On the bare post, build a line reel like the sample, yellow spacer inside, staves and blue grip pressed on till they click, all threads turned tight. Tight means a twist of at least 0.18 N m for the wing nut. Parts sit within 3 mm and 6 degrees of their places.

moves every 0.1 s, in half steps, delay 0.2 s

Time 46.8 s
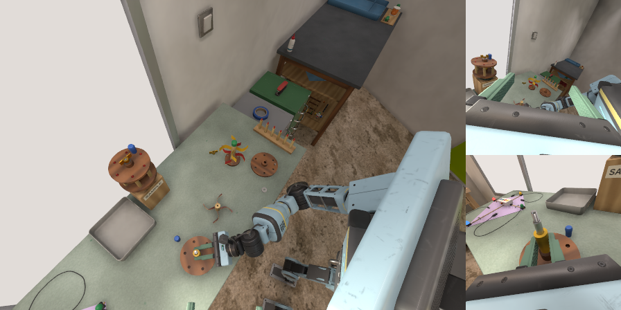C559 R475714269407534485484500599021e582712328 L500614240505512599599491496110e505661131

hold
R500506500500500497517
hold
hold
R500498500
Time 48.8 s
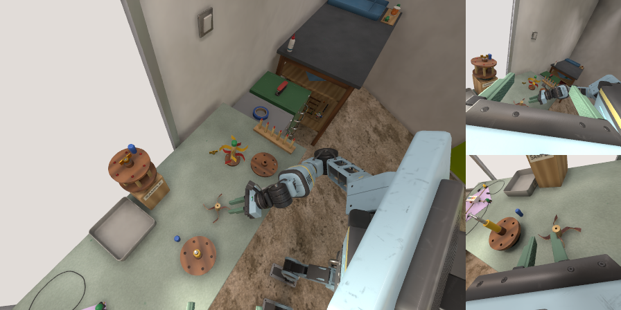C559 R507709314421561496508518598028e611692363 L501614240505512599599491496110e505661131

R565496590492522478500e561412537
R566496588494522478500
R568496587494524478500
R570496587496526480500
R575496586496526480500
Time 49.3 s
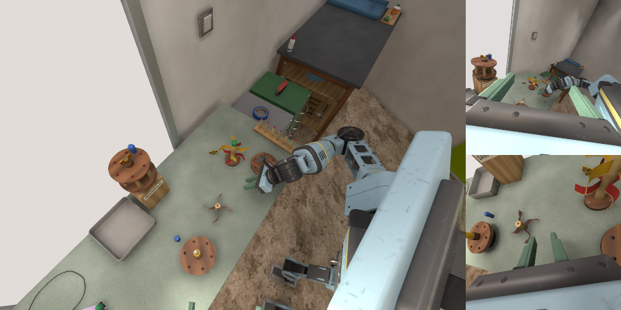C559 R526709341437577506534521592028e630662375 L501614240505512599599491496110e505661131

R576496582497524481500
R578496581497526481500
R581498581499526480500
R582496579500526482500
R585496577501526483500e515420466
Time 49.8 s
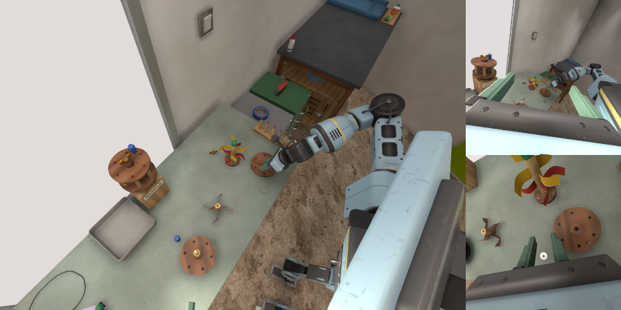C559 R546708364454588515558516580028e637619373 L500614240505512599599491496110e505661131

R586498574503526485500
R586500574503526485500
R586500574503524485500
R583502574502520487500
R579502572503516492500
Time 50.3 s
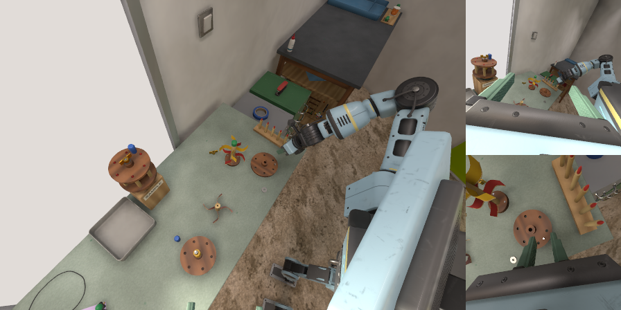C559 R569708385473593525577505563028e639601365 L501614240505512599599491496110e505661131

R568502563503510495500
R549502547500504497500e502490493
R528502529
R509500513
R503502503
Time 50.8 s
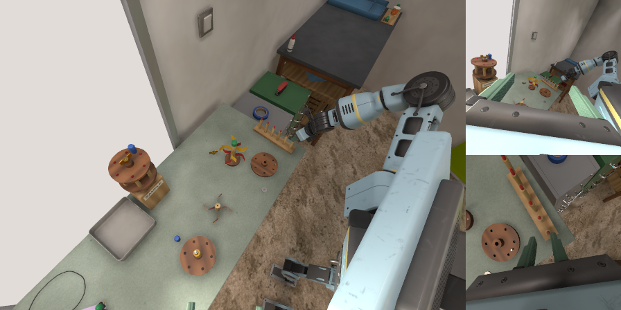C559 R586709401481594529583500555028e640597361 L501614240505512599599491496110e505661131

R500500500
hold
hold
R494520502
R490538504500498500500
R491548505
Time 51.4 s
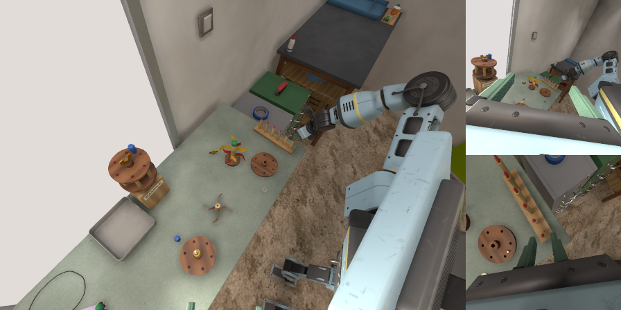C559 R587709402481594529583500555028e640597361 L501614240505512599599491496110e505661131

R494546505
R495540504
R497530500
R500516500
hold
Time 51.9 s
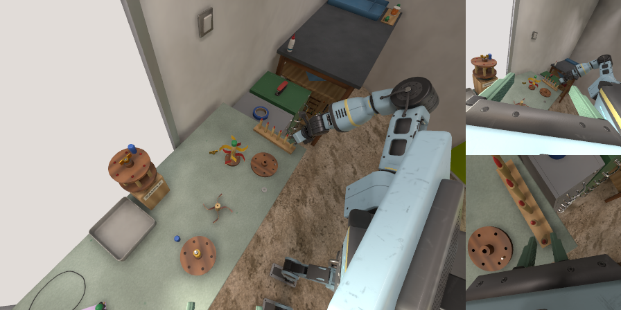C559 R585720403481594528583500556028e639607368 L501614241505512599599491496110e505661131

R500500500
R500500500500500500472
hold
hold
hold
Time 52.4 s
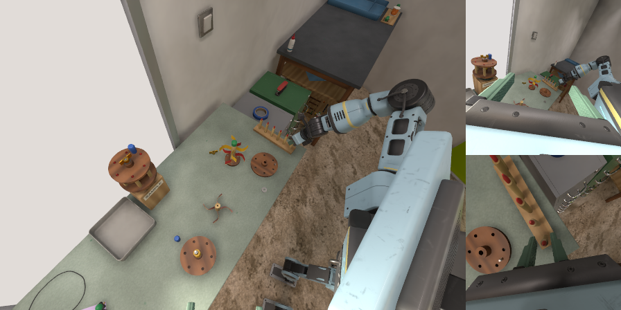C559 R585722403481594529583500556021e639609368 L501614240505512599599491496110e505661131

hold
hold
R495482494
R487466485500498500500
R464470462500494500500
R442484439500490500500e502514506
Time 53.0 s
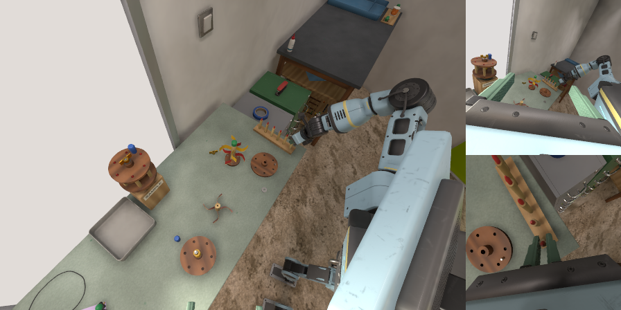C559 R584719401481594529583500556012e639606367 L501614241505512599599491496110e505661131

R429490427500484500500
R426492424500478500500
R425492422499474498500
R425492422500474500500
R425492420500472500500e487576527
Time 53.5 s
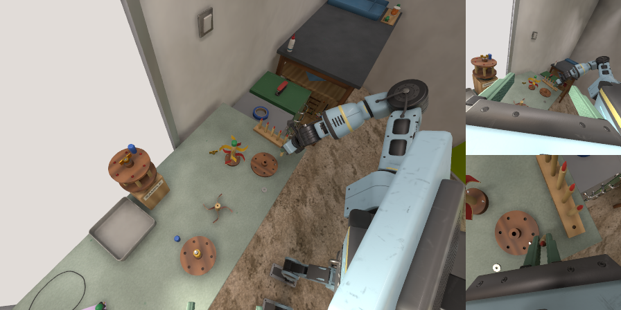C559 R566715382477594525572499569012e637612371 L501614240505512599599491496110e505661131

R426494421498474501500e491606529
R437494433498476501500
R450494445500480500500
R455496451499484498500e490662501
R449496444499482498500e461660489
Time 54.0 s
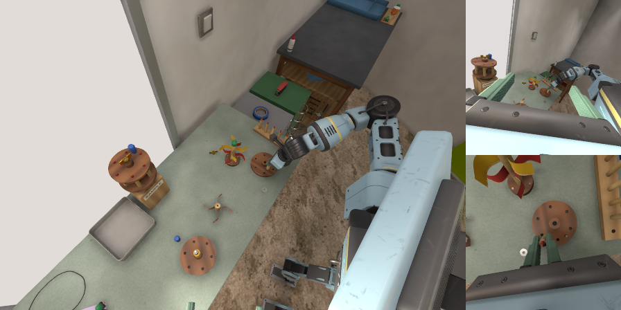C559 R548712363471594519554500584012e635642377 L500614240505512599599491496110e505661131

R435494432500476500500
R429494424500474500500
R426494421500474500500
R426492421500472500500
R426492421500472500500
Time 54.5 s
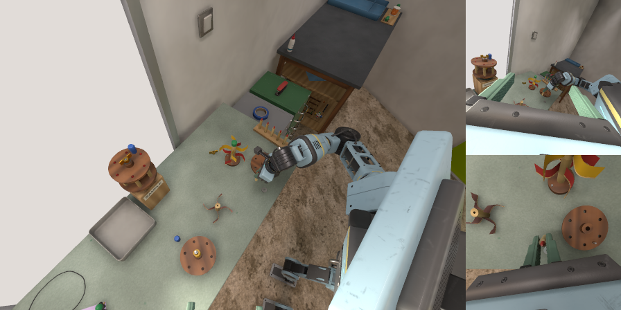C559 R531710345468594512535500594012e616677372 L500614240505512599599491496110e505661131

R426494421500474500500
R429494421500474500500
R429494421498472501500e409508468
R429494421497472500500e410494470
R427494423497472500500
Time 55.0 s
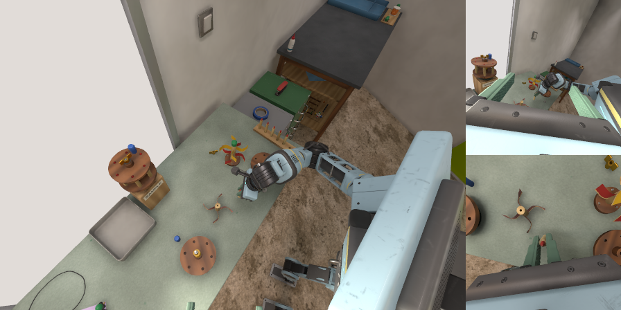C559 R513708325466594505512499599012e594686364 L500614240505512599599491496110e505661131

R427494423498474501500e416484464
R427496423500474500500e419476462
R427494423500472500500
R428494420498472501500
R429498421498474501500
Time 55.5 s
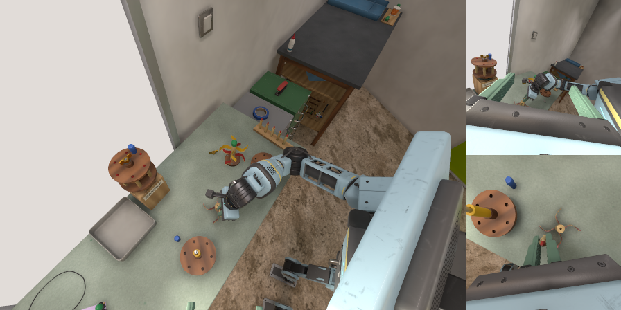C559 R494707304467594496486500599012e570683354 L501614240505512599599491496110e505661131

R427498423500476500500
R427498423500478500500
R427500423498482501500
R427502423500486503500
R441508435500492503500
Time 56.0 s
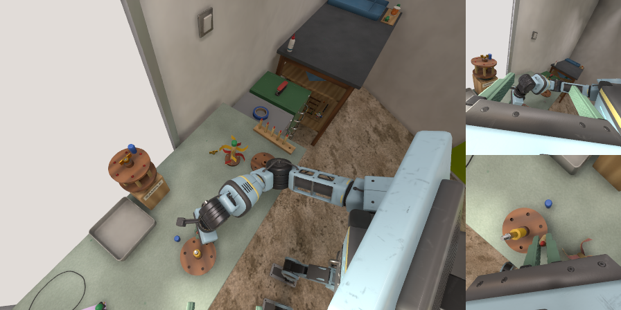C559 R474706282469594488464500593012e551678337 L500614240505512599599491496110e505661131

R457516453
R475514477
R491506492500500500500
hold
hold
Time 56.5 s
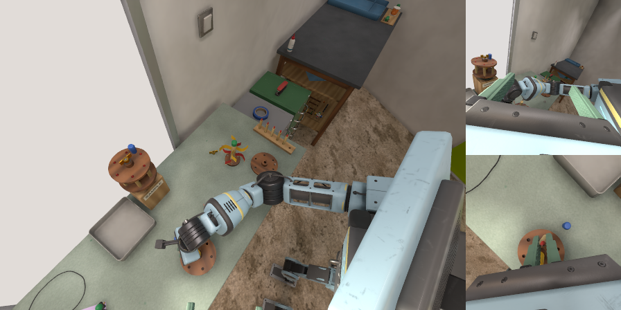C559 R462709269469594486459500591012e541674321 L500614240505512599599491496110e505661131

R501514502
R503526503
R503530503
R501524502
R500524500
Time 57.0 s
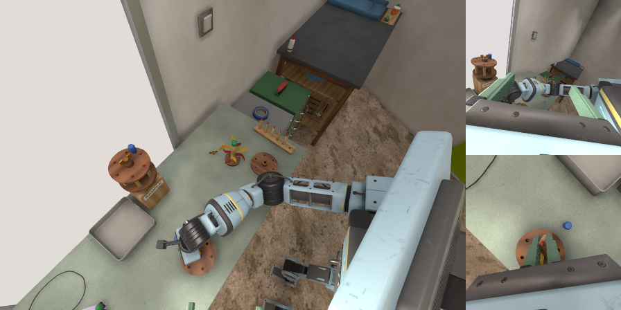C559 R463712269469594486459500591012e542675321 L500614240505512599599491496110e505661131

R500528500
R501530502
R501526502
R501516502
R502504499
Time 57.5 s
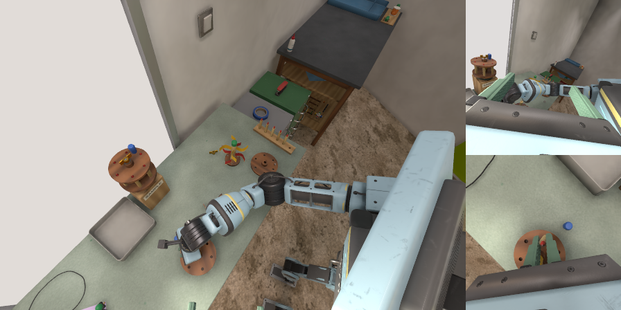C559 R462714270467593485459500591012e543676322 L501614240505512599599491496110e505661131

R502494499
R502486499
hold
R501492502
hold
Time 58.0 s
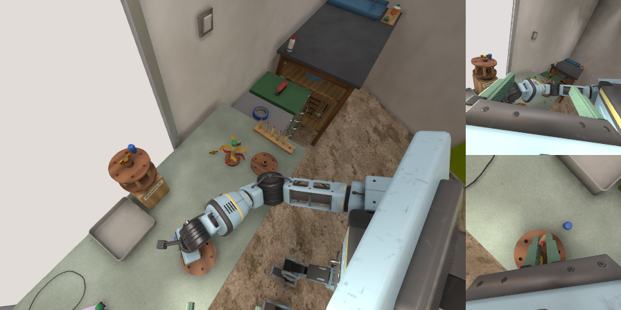C559 R462712269468594486459500591012e542675321 L501614240505512599599491496110e505661131

hold
R502506499500496500500
R500512497500494500511
R500512497
R500504497500498497500
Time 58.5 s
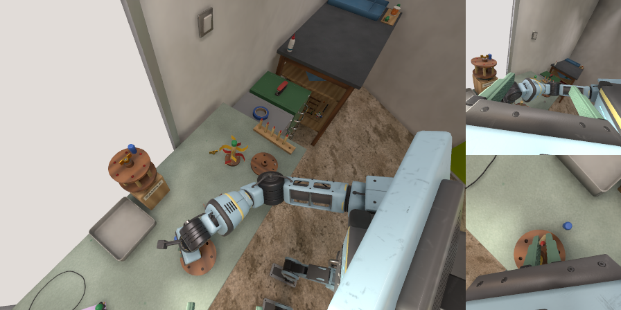C559 R463713269468594486458500591012e542676322 L501614240505512599599491496110e505661131

hold
R501496502
R505478503
R509454508
R516434518500504500500
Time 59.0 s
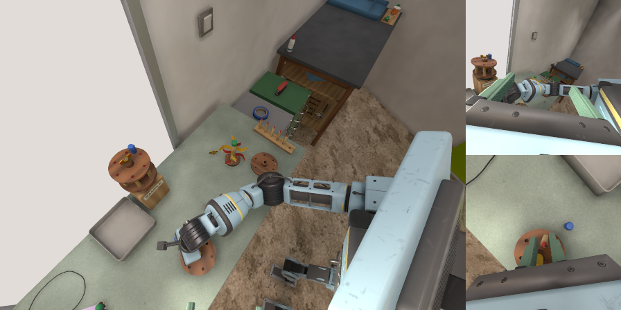C559 R463712269470594485456500590023e542675322 L500614240505512599599491496110e505661131

R522428534503510500500
R533440559507522499500
R543458580509530498500e521478564
R552474593509534498500e532478576
R556482597507534499505e541474584
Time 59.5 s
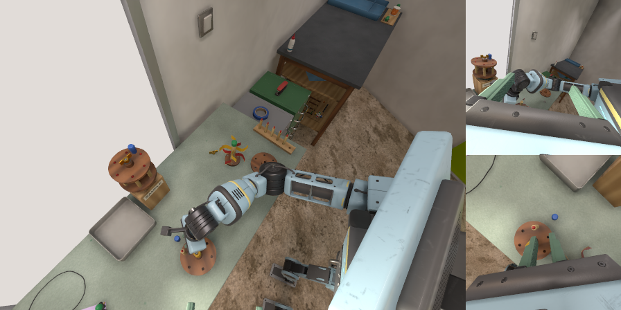C559 R470696282468595494470496595023e544669333 L500614240505512599599491496110e505661131

R558490598508534501500e550480579
R561496598508532501500
R561498595507530502500
R561502595508530503500e565484568
R564502595508530503500e569478567
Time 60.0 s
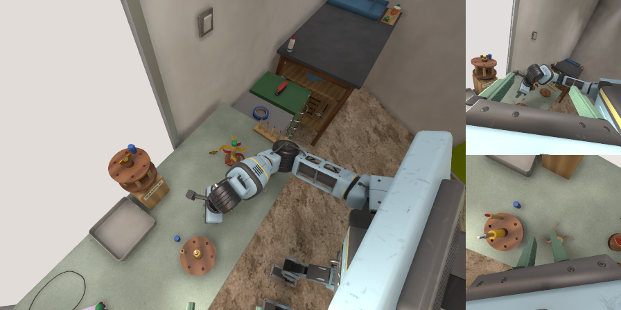C559 R484693306468594509497490599028e555666350 L501614240505512599599491496110e505661131

R566504591507528505500
R567506590508528506500
R567506590508528506500
R569508588507528508500
R570508587507526508500
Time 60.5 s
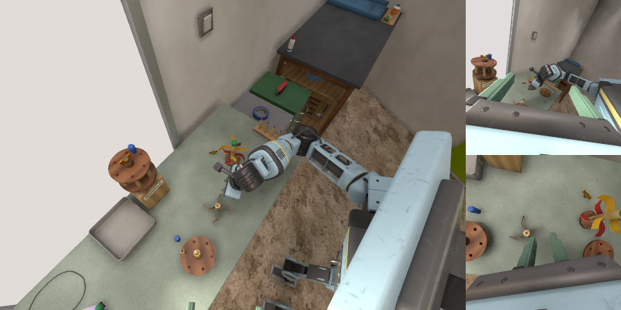C559 R503694333467591525527483595028e579663369 L501614240505512599599491496110e505661131

R572508586508526509500
R572510586508526509500
R575512583508526509500
R574510582508526512500
R575510580508526512500
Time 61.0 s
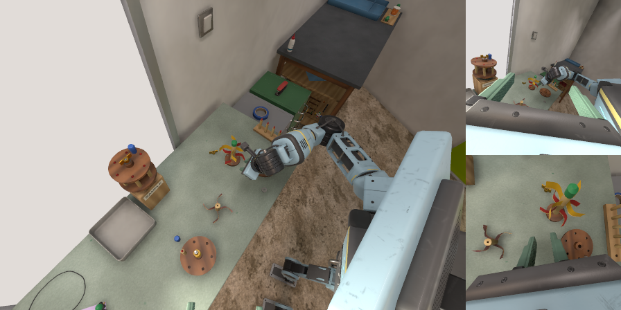C559 R523697357468586539551481584028e606659377 L500614240505512599599491496110e505661131

R578512581509526513500
R580514579507524515500
R580514576507524515500
R580512576509524516500
R581512575507524518500
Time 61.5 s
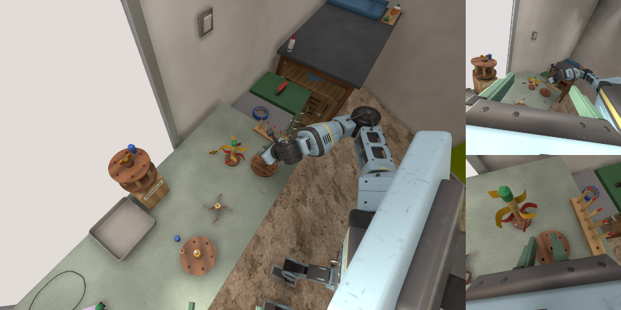C559 R542700377468580551570484569028e628648378 L501614240505512599599491496110e505661131

R583514574509526519500
R584516573509526519500
R584518570507524520500
R582516567507522520500
R570518556507516515500e530476479
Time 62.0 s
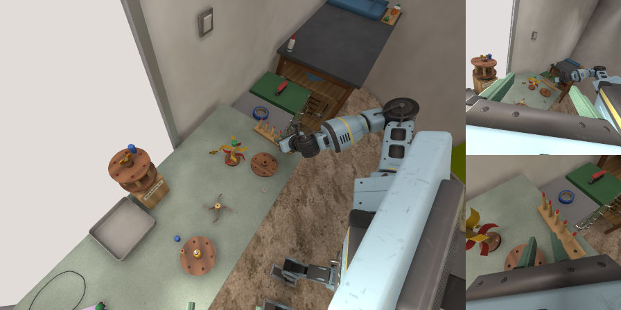C559 R566705399469569565588495548028e650628370 L500614240505512599599491496110e505661131

R552518542505508509500e524490485
R530512522
R511502506
hold
hold
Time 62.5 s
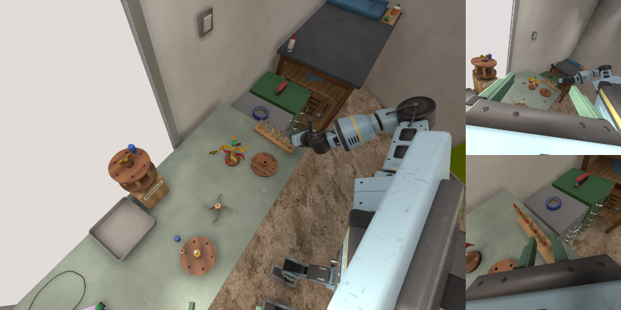C559 R578709408469564570591500541028e655624366 L501614240505512599599491496110e505661131

R495518504
R491536508
R491546508
R492544507
R494536502
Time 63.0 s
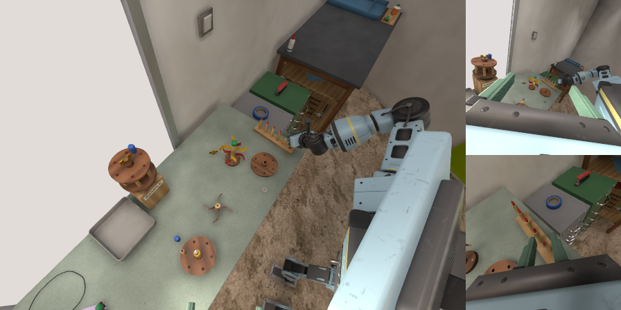C559 R577714409469564570591500541028e653626368 L501614240505512599599491496110e505661131

R498528501
R500518500
hold
hold
R502498499500500500472
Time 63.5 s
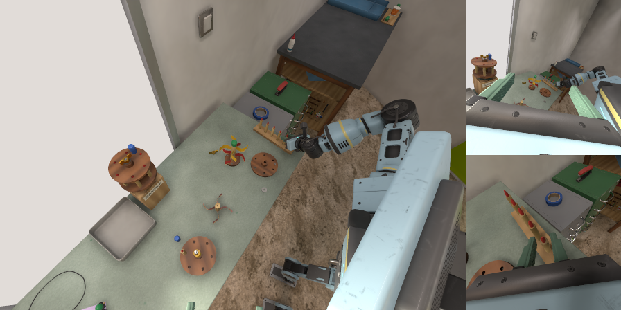C559 R576721410469564570591500541028e649632371 L501614240505512599599491496110e505661131

hold
R500500500
hold
hold
hold
R496480498
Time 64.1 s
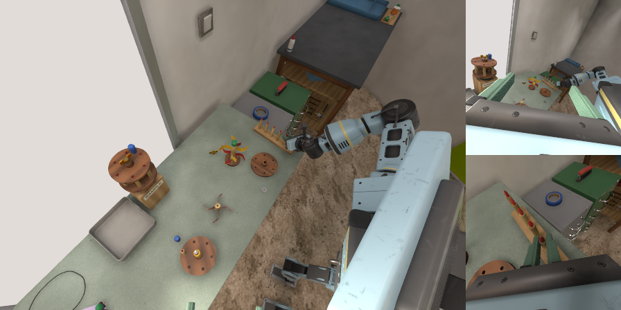C559 R576721410469564570591500541012e649632371 L501614240505512599599491496110e505661131

R490458495
R473440484
R454432471
R442426463500496500500
R439424460500494500500e497508503
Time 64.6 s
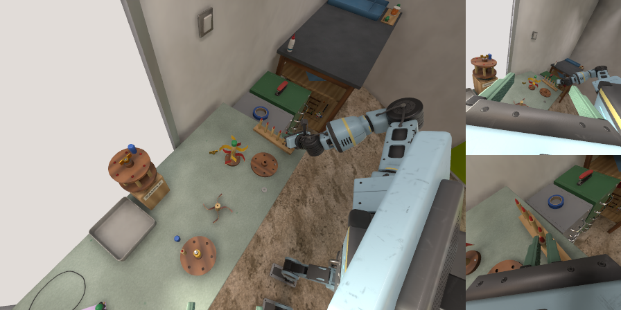C559 R570709406469564570591500541012e651628370 L501614240505512599599491496110e505661131

R439424460500492500500e494514505
R436426457500488500500e487518509
R435430456500488500500
R431432451500486500500
R427442447500486500500
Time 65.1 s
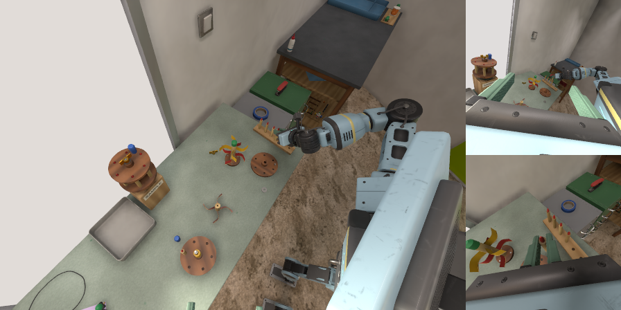C559 R555691396464564567588500548012e649631371 L501614240505512599599491496110e505661131

R423448442500486500500
R422460438500484500500
R421470433500484500500
R420480429500484500500
R420488426500484500500e393550505
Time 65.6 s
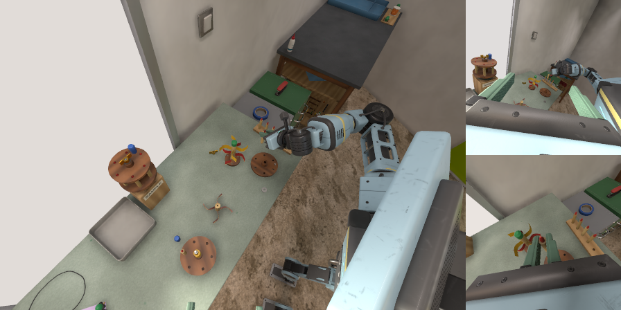C559 R535677380455564562580499559012e634642377 L500614240505512599599491496110e505661131

R422494422500482500500
R425496420500482503500
R428500417498482501500
R431500417500482500500
R431502414500482500500
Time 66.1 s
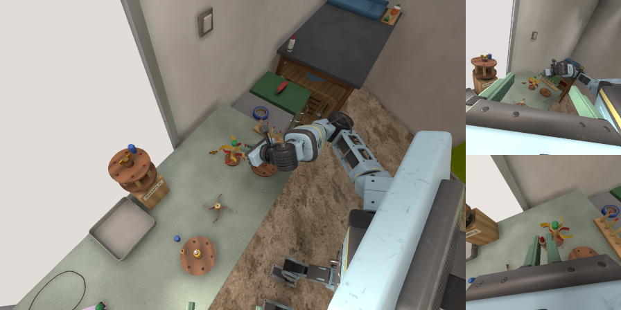C559 R513674357444564553569500573012e601658377 L501614240505512599599491496110e505661131

R432502413500482500500
R437502412500482500500
R440500409500480500500
R443500407500480500500
R444500405498482501500
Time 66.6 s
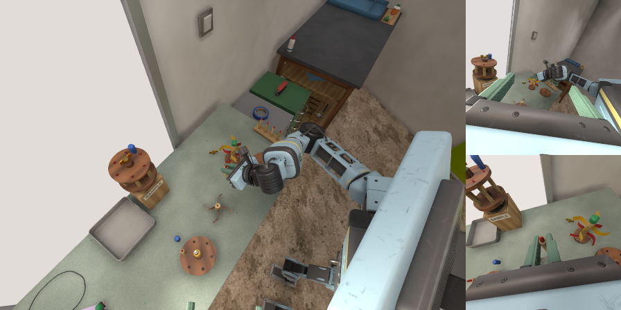C559 R497674335437564544557500582012e580663369 L500614240505512599599491496110e505661131

R447500406498482501500
R450500403500482500500
R452502402500482500500
R454500402501484502500
R459502401500484500500
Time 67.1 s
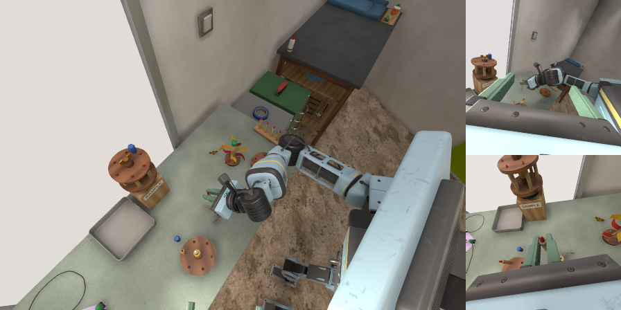C559 R483674309431565532542500591012e560665356 L501614241505512599599491496110e505661131

R462504398500484500500
R463506400498484501500
R466510400498486501500
R470528404500488500500
R474546409500488500500
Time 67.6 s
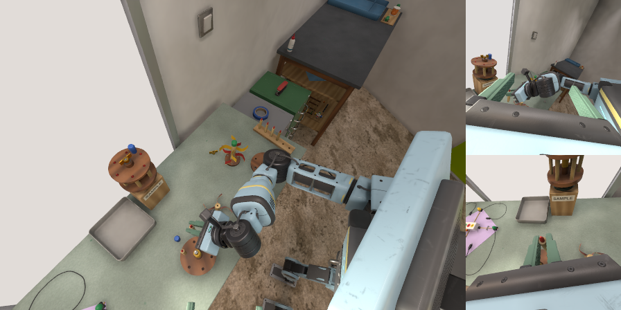C559 R472675282427564522529500596012e545664338 L500614240505512599599491496110e505661131

R480568425500490500500
R484582439500492500500
R490594461
R496598480
R499586493
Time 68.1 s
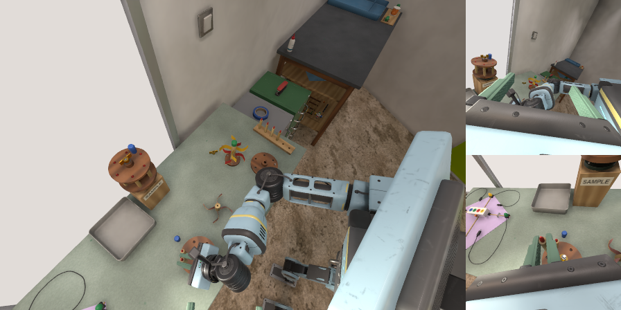C559 R466694260425565516520499598012e540672321 L500614240505512599599491496110e505661131

R500564497500498500500
R500536497
R500512500
hold
hold
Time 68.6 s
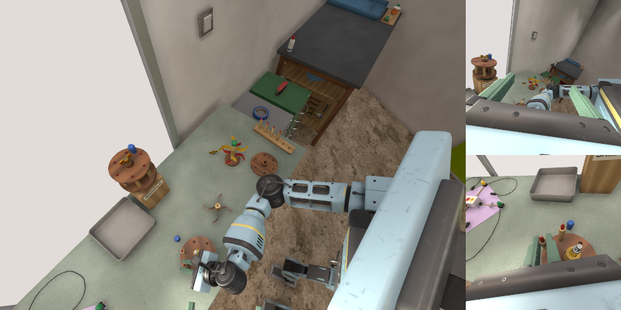C559 R466708259425564515520500598012e543678320 L501614240505512599599491496110e505661131

R506510498
R510520496
R509526498
R503524500
R501524502
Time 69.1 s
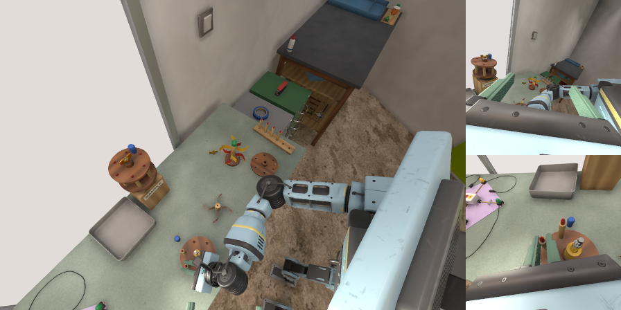C559 R467711258425565515519500598012e543680320 L500614240505512599599491496110e505661131

R501528502
hold
hold
R500516503
R500504503
